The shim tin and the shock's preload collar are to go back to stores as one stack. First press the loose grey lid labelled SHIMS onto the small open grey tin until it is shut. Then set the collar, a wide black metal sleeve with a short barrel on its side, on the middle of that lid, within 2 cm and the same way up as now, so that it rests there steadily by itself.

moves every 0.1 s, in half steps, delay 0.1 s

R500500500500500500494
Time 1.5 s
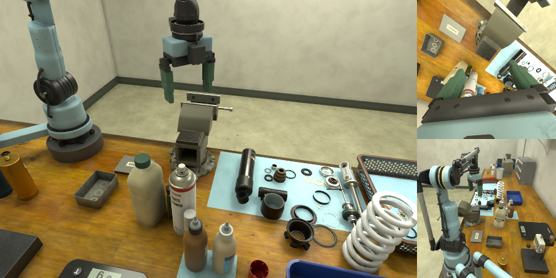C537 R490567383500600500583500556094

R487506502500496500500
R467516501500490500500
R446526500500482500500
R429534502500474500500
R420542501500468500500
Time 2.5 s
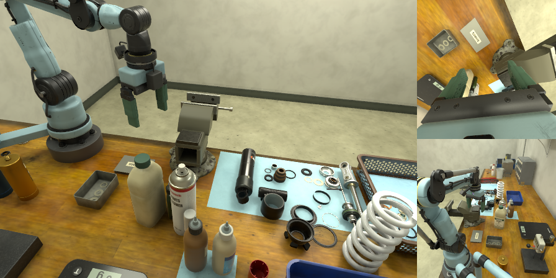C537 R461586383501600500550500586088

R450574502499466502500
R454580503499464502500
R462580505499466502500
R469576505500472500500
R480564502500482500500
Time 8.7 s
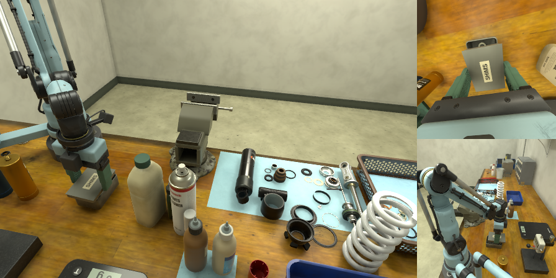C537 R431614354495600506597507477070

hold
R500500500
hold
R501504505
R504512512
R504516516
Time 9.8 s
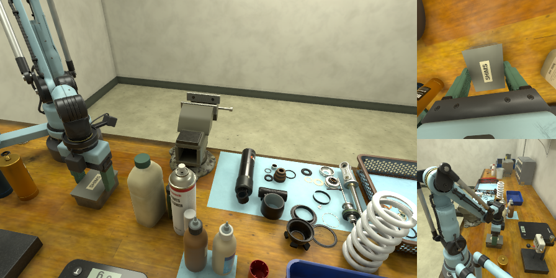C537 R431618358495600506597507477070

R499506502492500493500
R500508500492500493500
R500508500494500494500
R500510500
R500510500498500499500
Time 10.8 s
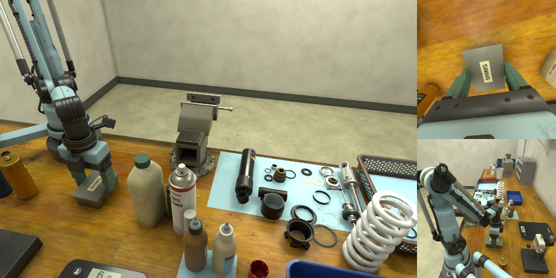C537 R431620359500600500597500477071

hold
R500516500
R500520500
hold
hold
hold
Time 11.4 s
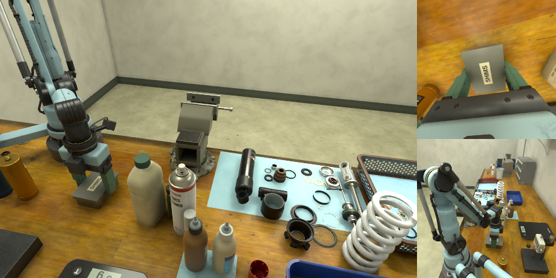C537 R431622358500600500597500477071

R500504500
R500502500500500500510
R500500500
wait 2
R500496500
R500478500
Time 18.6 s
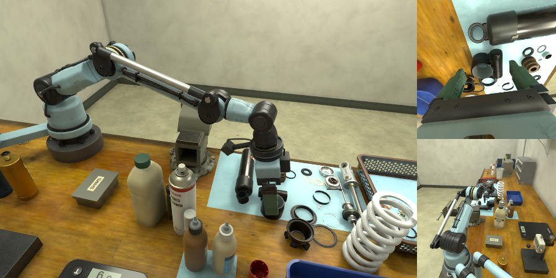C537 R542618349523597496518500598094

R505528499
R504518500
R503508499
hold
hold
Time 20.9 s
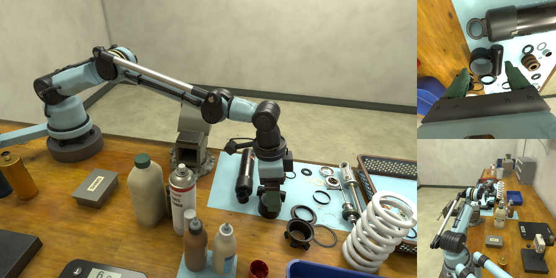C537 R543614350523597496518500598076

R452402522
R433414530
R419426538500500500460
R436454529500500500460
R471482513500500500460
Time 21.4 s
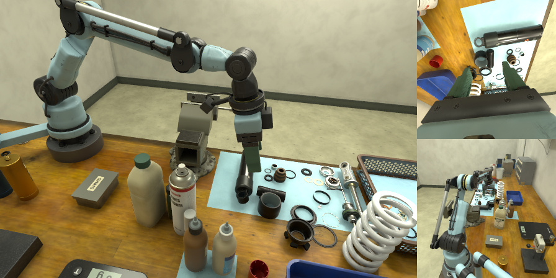C537 R527592357524597495518500598066

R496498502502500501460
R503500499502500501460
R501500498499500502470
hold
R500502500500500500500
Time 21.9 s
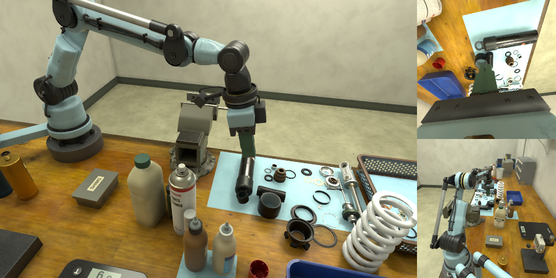C537 R526591357523597495518500598000

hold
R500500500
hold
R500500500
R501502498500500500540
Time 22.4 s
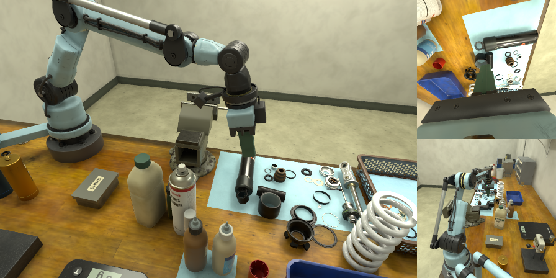C537 R526591357524597496518500598000

R511510493500500500540
R524520487500500500540
R537534481500506500540
R545546476500512500540
R541554478500514500540
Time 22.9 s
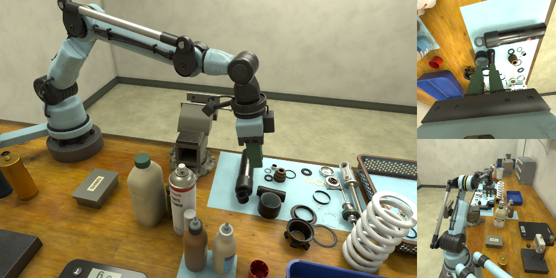C537 R533597353523597495522500597031

R533556485500514500540
R522550490500510500540
R516542493498506499535
R507526497
hold
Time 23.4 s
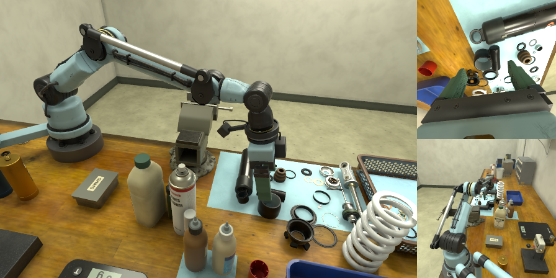C537 R538609351523597493530500595094

hold
hold
R502502501
R505518499
R509536496
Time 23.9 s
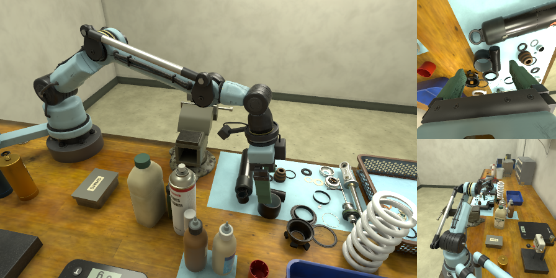C537 R539610351523597492530500595094

R512550496
R512554496
R511548497
R508538498
R507528500
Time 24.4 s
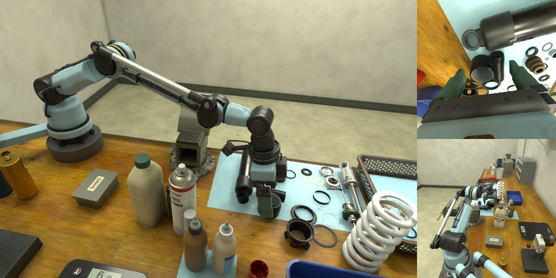C537 R541621350523597492530500595094

R505518499
R503508499
hold
hold
R500500500500500500460
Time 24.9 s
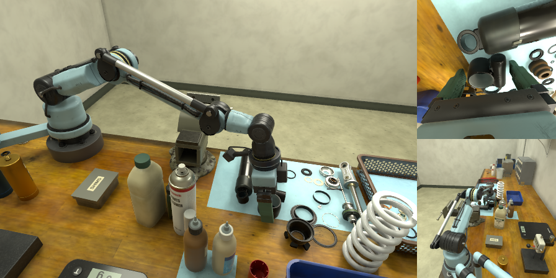C537 R542625350523597492530500596094

R500500500500500500460
R500500500500500500460
hold
R500500500500500500460
R500500500501500498460
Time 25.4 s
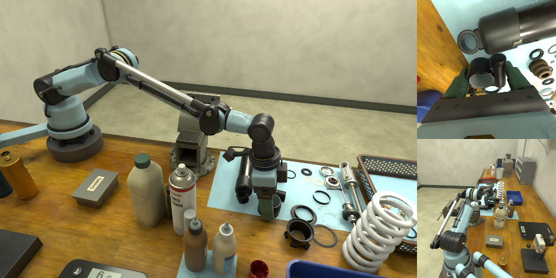C537 R542625350523597492530500595076

R500500500500500500490
R500500500500500500490
R500500500502500501490
hold
hold
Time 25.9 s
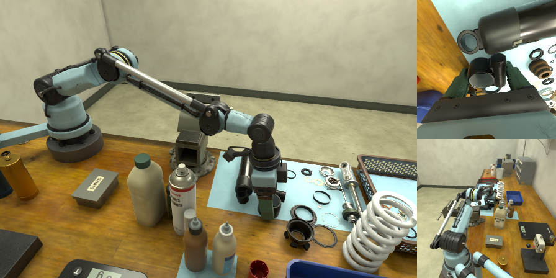C537 R542625350523597493530500595076

hold
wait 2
R500478500
R500454500
R497424501
R491400504
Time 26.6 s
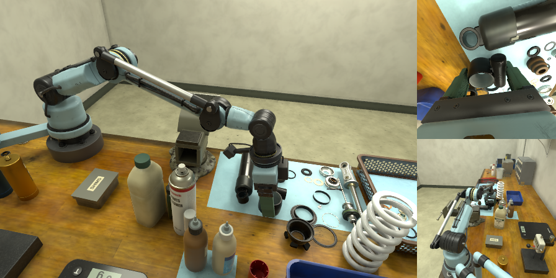C537 R542619350523597493530500595076

R481388508
R471388513
R456392518
R442400523500498500500
R427412528
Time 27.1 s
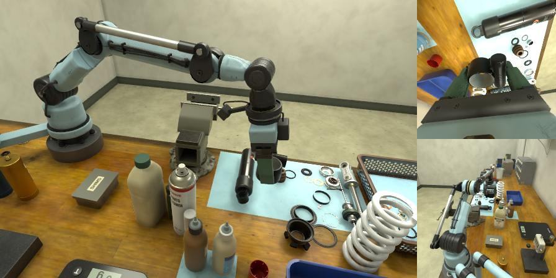C537 R536594352523597493530500595076

R416424531
R408436533500500500500
R400446533
R394458532
R389470529
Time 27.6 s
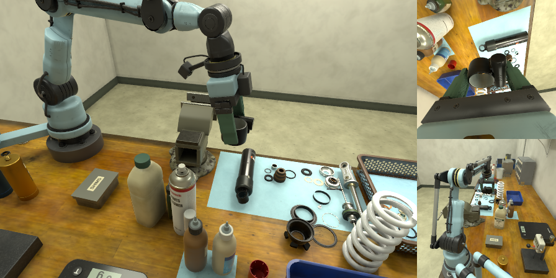C537 R511574361523597493529500596076

R386482527
R383492523502498501500
R383504520
R384514514
R386526506
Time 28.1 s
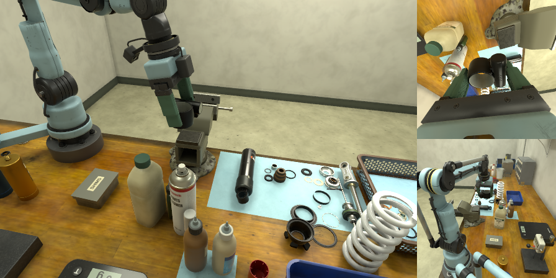C537 R485572367523597494528500596076

R386536499
R392546493
R397556485
R404566477
R409570473499498502500
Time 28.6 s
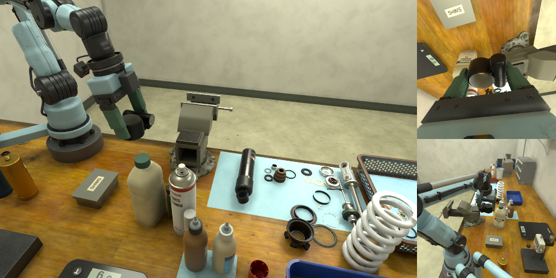C537 R457582366524597494528500596076

R414574472
R422576471
R435570477
R449562481
R466552487
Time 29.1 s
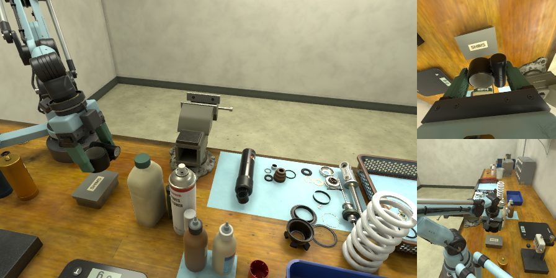C537 R435603360523597493527500596076

R482540491
R492522498
hold
hold
hold
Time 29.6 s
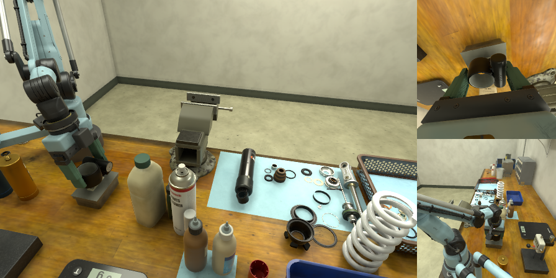C537 R431610358523597493527500596076

R501510498
R501522498
R501524498501500498500
R500520500
R500514500
R500508500
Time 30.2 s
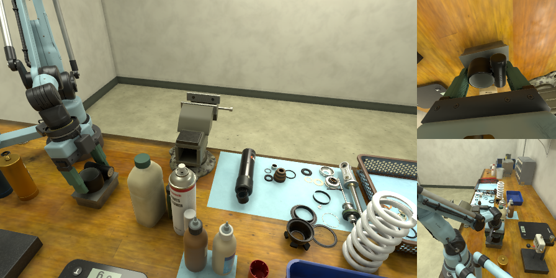C537 R431615358523597494527500596076

hold
hold
R500498500500500500500
hold
hold
hold
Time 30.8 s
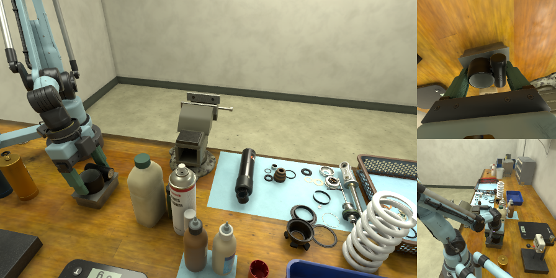C537 R431615358523597493527500596076

R500500500500500500518
hold
hold
hold
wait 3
R500488500
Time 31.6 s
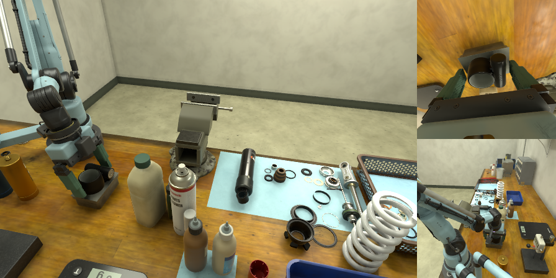C537 R431615358523597493527500596094

R500472500502500501500
R502452501
R502438501
R500432500
R500436500
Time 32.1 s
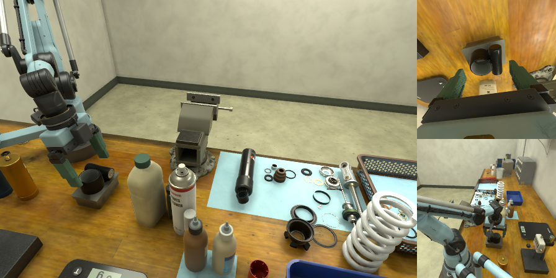C537 R432603358523597494527500596094

R500444500
R500454500
R500472500
hold
hold
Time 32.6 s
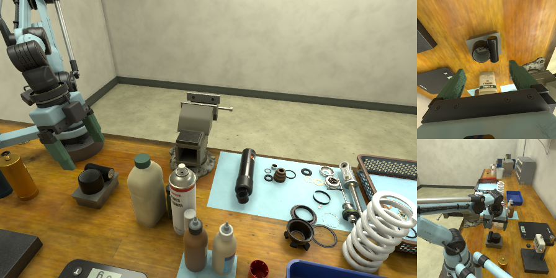C537 R432593358523597494527500596094

hold
hold
hold
hold
hold
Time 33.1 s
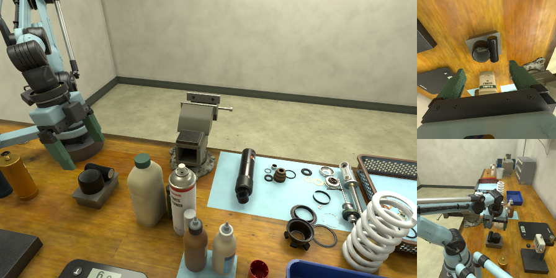C537 R432593358523597494527500596094

hold
hold
hold
hold
hold
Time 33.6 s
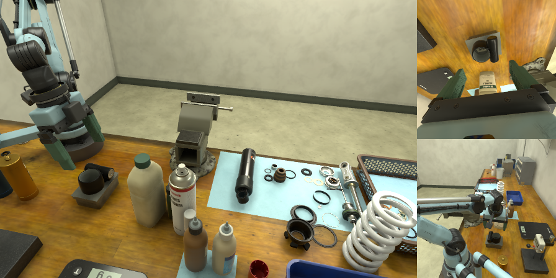C537 R432593358523597494527500596094

done
